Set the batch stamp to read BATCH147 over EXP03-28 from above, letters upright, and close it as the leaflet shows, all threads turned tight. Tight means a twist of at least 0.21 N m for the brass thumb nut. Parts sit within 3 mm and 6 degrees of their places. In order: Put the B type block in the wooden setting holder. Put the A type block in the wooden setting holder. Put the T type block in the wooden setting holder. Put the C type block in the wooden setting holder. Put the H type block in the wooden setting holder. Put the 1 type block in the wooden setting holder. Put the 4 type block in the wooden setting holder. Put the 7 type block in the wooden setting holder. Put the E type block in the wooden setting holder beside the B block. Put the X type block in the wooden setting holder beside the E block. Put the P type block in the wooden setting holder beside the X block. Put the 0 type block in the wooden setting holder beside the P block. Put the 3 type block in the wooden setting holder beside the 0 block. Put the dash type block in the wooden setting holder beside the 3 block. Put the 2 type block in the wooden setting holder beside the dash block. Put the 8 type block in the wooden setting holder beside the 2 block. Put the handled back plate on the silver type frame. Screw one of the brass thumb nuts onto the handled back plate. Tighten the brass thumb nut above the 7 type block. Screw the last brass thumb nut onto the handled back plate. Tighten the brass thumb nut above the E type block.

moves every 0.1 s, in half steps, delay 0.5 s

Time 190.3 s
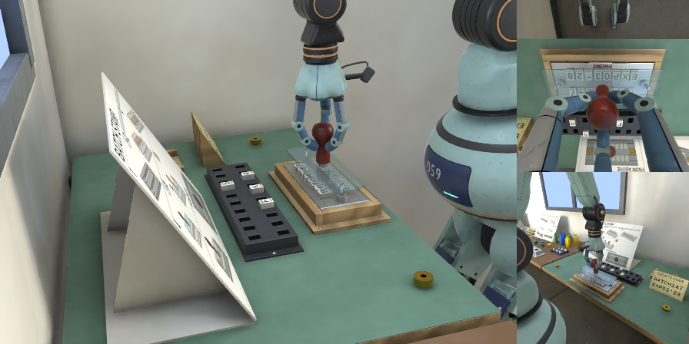C522 R524596512501600501475501403017t500482646i515508646m487508646e569460524

R500510500
R501508499
R500508500
R500506500
R501504501
R501502501
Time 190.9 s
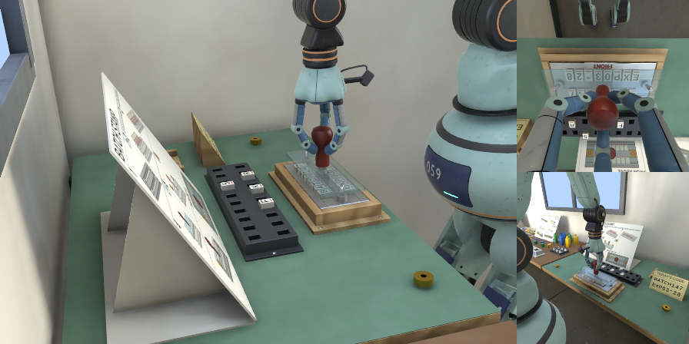C522 R524598513501600501475501403017t500482646i515508646m487508646e568461523

hold
hold
R500502500t500514493i483488489m517489489
Rt500499500i499500500m501500500
Rt500498500i502501500m498501500
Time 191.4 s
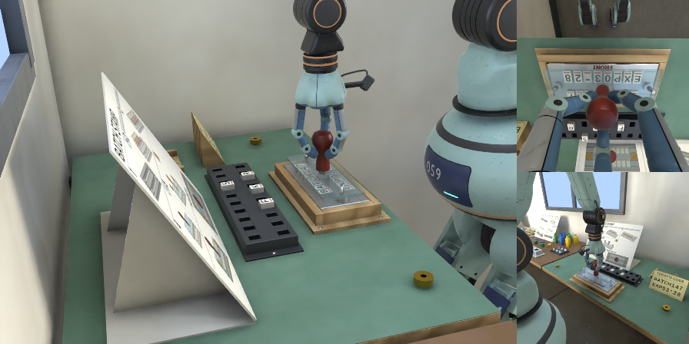C522 R524600513501600501475501403018t500482646i515508646m487508646e566462523

Rt500496500i503502500m497502500
Rt500490500i509505500m489506500
Rt500486500i512507500m486508500
Rt500492500i509506500m489506500
Ri504503500m495503500
Rm499500500
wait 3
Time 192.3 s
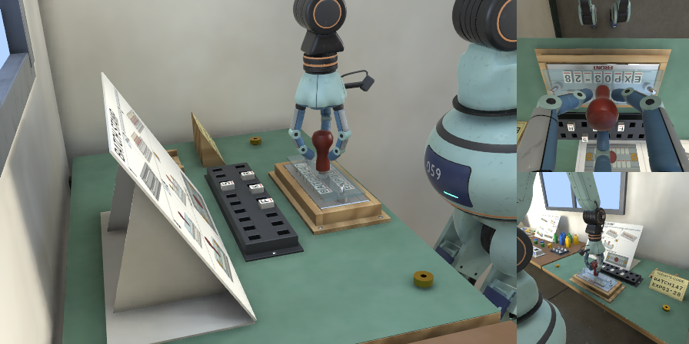C522 R524600513501600501475501403043t500469646i525514647m476514647e566462523

R500480500t500497500i503502500m497502500
R500458500
R498436504
R495426515
R482440546500490500500i501500500
R467466575500480500500
R459490593501474499500
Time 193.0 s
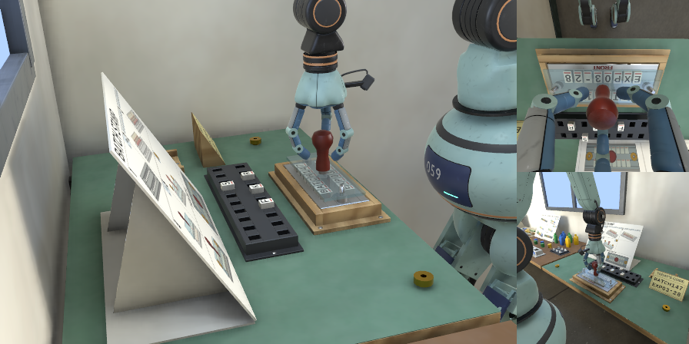C522 R524598513501600501475501403048t500468646i527516647m472516646e567461523

R458508597501472499500
R458522597501470499500
R459530595501470501500
R459536595501468501500
R459538595503468500500
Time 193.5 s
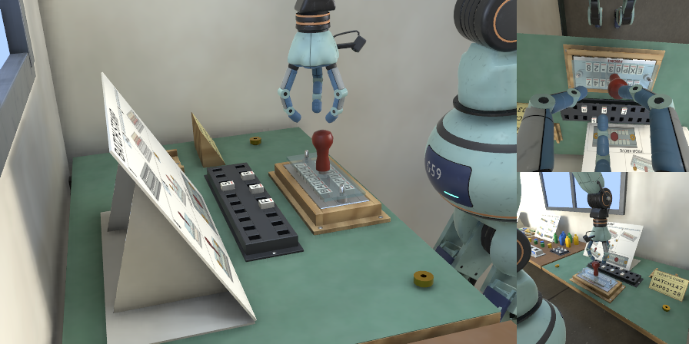C522 R520583522500600500482501402053t500466646i530517647m470517647e579456528

R461538594503470500500
R461538594503470500500
R461538594501470501500
R459538595501470501500
R461538594501470501500
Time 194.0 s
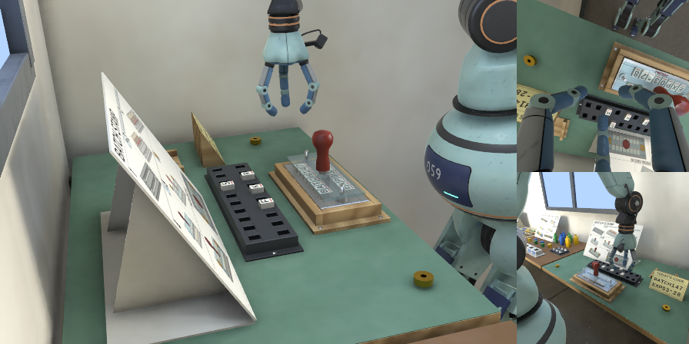C522 R509588548501600500511500401054t500466646i530517647m470517647e566461535

R462538590503472500500
R469542576503480500500
R474546558
R485544535501498501500
R494534514
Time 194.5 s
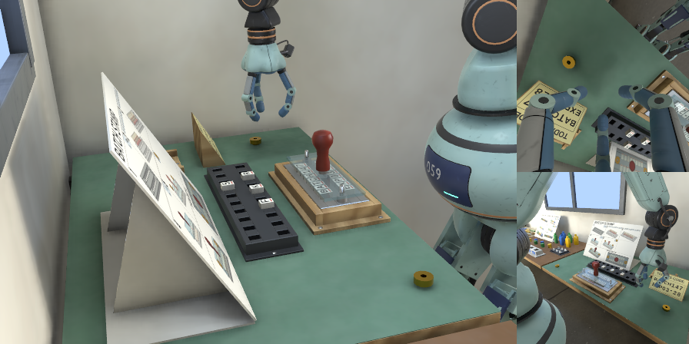C522 R498598573501600500538500407054t500465646i530517647m470517647e551471548

R498520504500500503500
hold
hold
hold
R506518498t500504500i496498500m504498500
